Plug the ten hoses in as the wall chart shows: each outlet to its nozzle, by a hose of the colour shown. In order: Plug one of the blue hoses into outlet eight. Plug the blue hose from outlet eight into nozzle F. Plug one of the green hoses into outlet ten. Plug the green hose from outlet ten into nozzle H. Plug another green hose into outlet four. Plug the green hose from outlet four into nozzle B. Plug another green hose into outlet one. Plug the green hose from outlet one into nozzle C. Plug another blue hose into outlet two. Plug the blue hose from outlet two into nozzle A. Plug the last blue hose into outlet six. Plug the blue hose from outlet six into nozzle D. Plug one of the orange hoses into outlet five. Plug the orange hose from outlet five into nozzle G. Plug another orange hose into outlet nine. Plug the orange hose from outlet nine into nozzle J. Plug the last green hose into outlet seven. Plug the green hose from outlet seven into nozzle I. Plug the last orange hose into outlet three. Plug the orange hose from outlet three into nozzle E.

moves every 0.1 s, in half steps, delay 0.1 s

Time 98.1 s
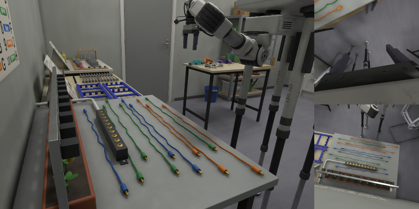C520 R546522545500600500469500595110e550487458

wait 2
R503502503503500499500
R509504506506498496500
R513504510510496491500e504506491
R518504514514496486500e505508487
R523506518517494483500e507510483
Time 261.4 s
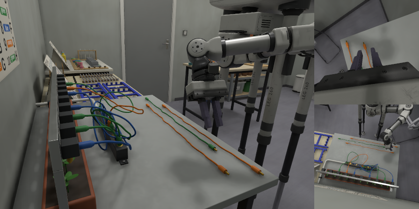C520 R543564377518583447405499467026e622502402

R516562486500490500500e504534493
R506532492
R502516496
hold
hold
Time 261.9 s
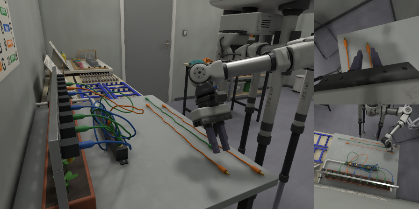C520 R550581373525583450410500456026e622510400

hold
R500500500
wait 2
R501522494
R502542487
R503550486
R503542490499502502500e501518498
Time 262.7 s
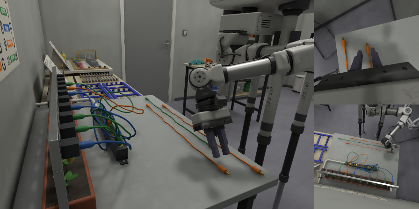C520 R550585372525583450410500456026e622512400

R504536493
R504530493
R503518495500500500500
hold
hold
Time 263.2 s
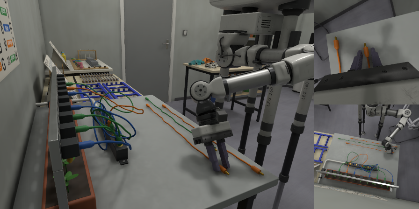C520 R550594370524583450410500456026e622516399

R500502500500500500475
hold
hold
hold
hold
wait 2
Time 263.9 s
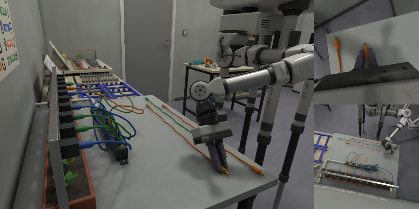C520 R550594370524583450410500456013e622516399

hold
R497478505
R494448513501502498500e503468504
R483412525501514494500e497444505
R472390533504532488500e493428510
R452380539508556479500e483414512
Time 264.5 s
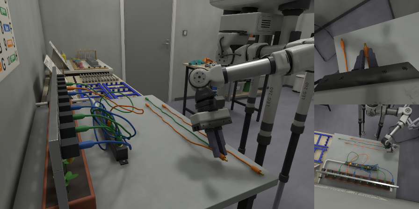C520 R548581373523583448407502462013e622511400

R435380541510576471500e473410514
R418388549510588467500e463420511
R410404556508592466500e456458498
R402432568503592463500e437486482
R397458578498592463500e419488480
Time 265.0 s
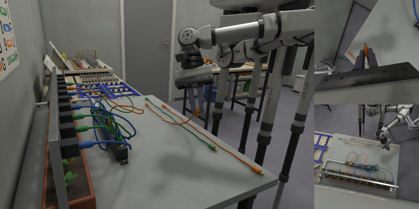C520 R530554385506582444409528530012e615492402

R394486593494592462500e399478483
R396502602494590463500e386498482
R399512609491588464500e381516479
R404514613491586464500e379508492
R409514616486586464500e374486511
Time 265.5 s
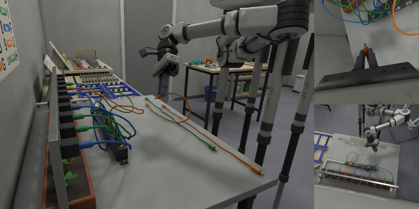C520 R506551407489580441461551577012e589491397

R415512618482584464500e372486519
R419512618478584463500e367510521
R423512620474584463500e364512536
R430514624471582463500e369494553
R435510626466582465500e379474569
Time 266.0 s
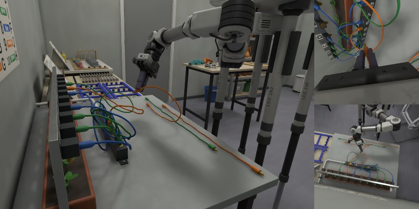C520 R482555440470576442545564562012e556491402

R441506620463582466500e389490572
R441500605461580465500e407506561
R439482559456578463500e446506538
R435468510449576464500e484504510
R434478467445574466500e510514485
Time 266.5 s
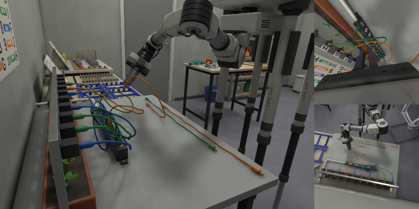C520 R467554464453568444585552492013e530489418

R436508448443572465500e518526473
R440552446443568467500e511538474
R447584454448562470500e502558474
R452592461461546479500e496558480
R458580464478530487500
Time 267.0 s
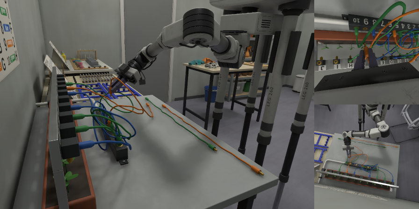C520 R452563453439557446570508429013e532496413

R464560469489516495500
R471544472
R482526482498500499500
R491512491
R498504499500500500500
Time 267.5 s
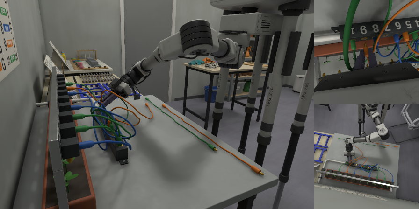C520 R444575447436556447563500422013e530504411

R500502500
hold
hold
hold
hold
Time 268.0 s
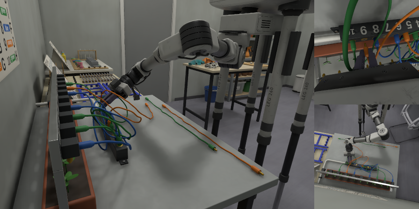C520 R444576447436556448563500422013e530505411

hold
hold
hold
hold
hold
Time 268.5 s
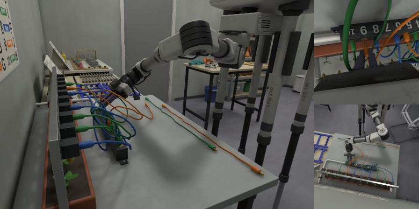C520 R444576447436556448563500422013e530505411

hold
hold
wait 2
R500502500
R500508500
R500514500497500501500
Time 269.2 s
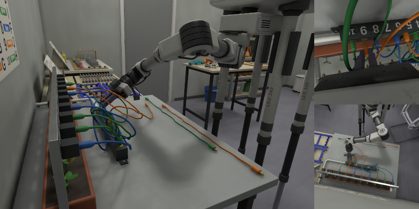C520 R444576447436556448563500422012e530505411

R500520500
R500520500
R501520498
R501520498
R501522498
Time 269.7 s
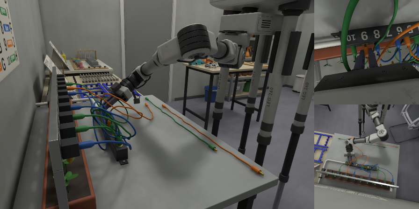C520 R444580447435554447563500422012e529507412

R501520498
R500522500
R498524499
hold
R499518497
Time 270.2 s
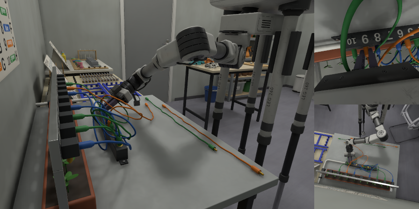C520 R444582447435553446563500423012e528509412

R501518498
R501520498
hold
hold
R500502500502500496500
R500502500504500496510
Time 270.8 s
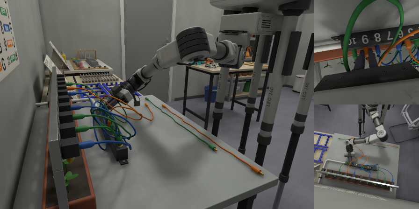C520 R444582447434553446563500422012e528510412

R502502501504500496509
hold
hold
R502496501
R513482509
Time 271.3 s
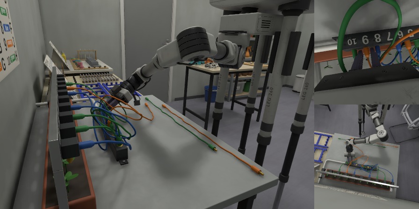C520 R445582447435555447563500422021e529509412

R528462520500500500505
R542438536507498499500
R553420546520492496500
R554408553546482494500
R552404557569472492500
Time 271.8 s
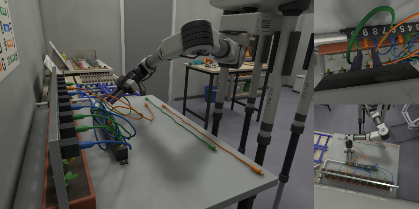C520 R452570453437559449565504424026e532503411

R552406561583468490500e551512465
R556416568587466487500e543524468
R570444584588466485500
R583478599585464482500
R585514602580460473500
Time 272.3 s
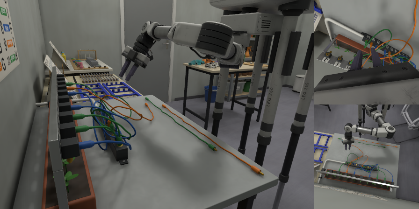C520 R465550467451585480581536454026e543507403

R580538595576458464500e499592493
R569570581574458458500e515616492
R558596569572458458500e538640490
R542610559566462461500e553652497
R531604551554470468500e557636506
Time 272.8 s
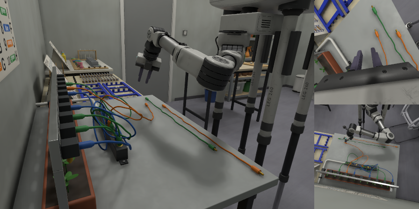C520 R485561492475591533597521514026e546533400

R518584536532482480500e541596511
R507560521515492492500e522554511
R501534512
R500516504
hold
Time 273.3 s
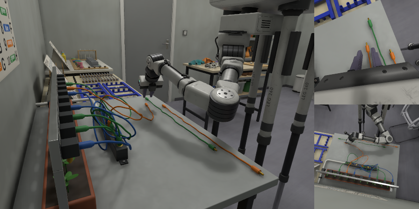C520 R490580500482583553595500531026e555555402

hold
hold
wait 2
R497524505
R496544512500502500500
R496552513
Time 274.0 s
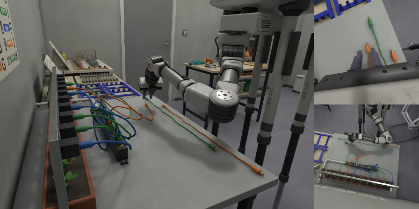C520 R489583501482583553595500531026e555556402

R496544512
R497538510
R498530508
R498518504
hold
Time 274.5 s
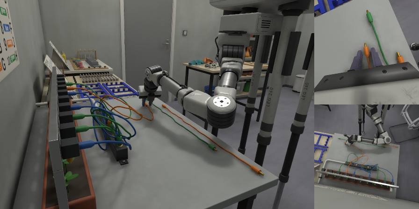C520 R488593504483583553595500530026e555562405

hold
R500502500500500500474
hold
hold
hold
hold
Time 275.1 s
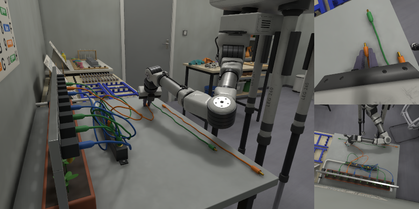C520 R488593503482583553595501530013e555562405

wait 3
R502478496
R503452490501498498500
R494416481500490500500e487454485
R481394480500478500500e478440485
R459382484498458499500e457428492
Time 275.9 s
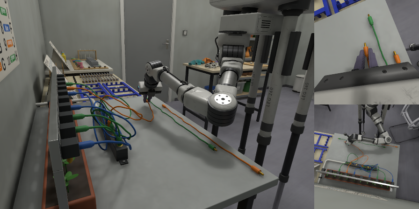C520 R488587502482583553595500532013e555558403

R436382489500440500500e444424501
R416388490500428500500e430416510
R401398489501422503500e426410519
R386424486499420502500
R374448485499420502500
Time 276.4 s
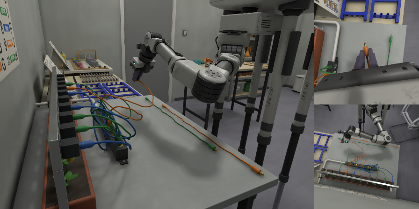C520 R471556498458583537566500575012e540537404

R364476482500424500500
R359492482501426503500e417454568
R360504480499428502500e420460576
R362506481499428502500e423466584
R365508480499430502500
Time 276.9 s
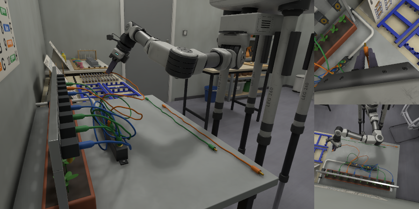C520 R438549493445583504506500600013e519523419

R372510479499434502500
R389512476499450502500
R410516475499468502500e461494570
R432520475499484502500e479500543
R451518478e488500525
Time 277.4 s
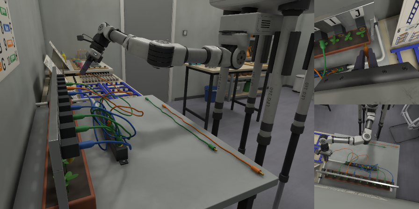C520 R408552488449583477459500591013e503519442

R470516483500498500500
R485508490
hold
hold
hold
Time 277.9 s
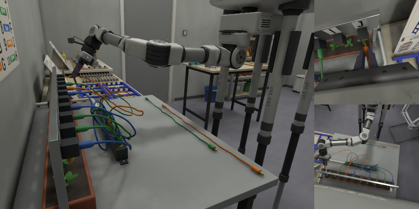C520 R401554485450583476456500590013e502520446

hold
hold
hold
R496500498
R493500496
R486500493499500502500
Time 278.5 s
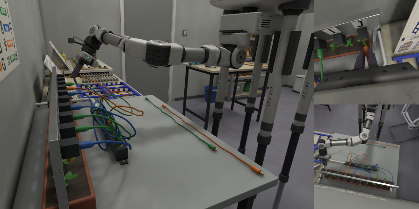C520 R401554485450583476456500590013e501520446

R480500490
R478500489
R478500489
R477500488
R481500488
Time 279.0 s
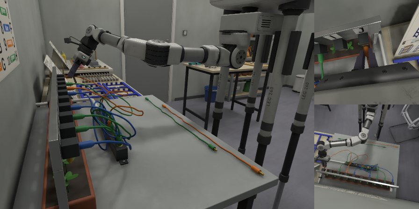C520 R397554483450583475456500590012e501520448

R481502488
R486502488
R485502486
hold
R486502484
